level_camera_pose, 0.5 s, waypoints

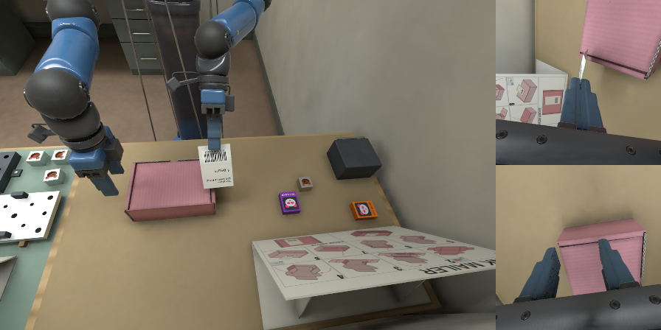R -268 480 267, 1 99 -10, -13 11 99, 51. L -44 434 349, 4 75 -66, -6 66 75, 0. Base. Camera 623, 7 83 56, 100 -8 0
R433620317501599490487511599051 L489609337504575434494566575000 B500500500

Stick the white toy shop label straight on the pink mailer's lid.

L456615331501561421492579561000
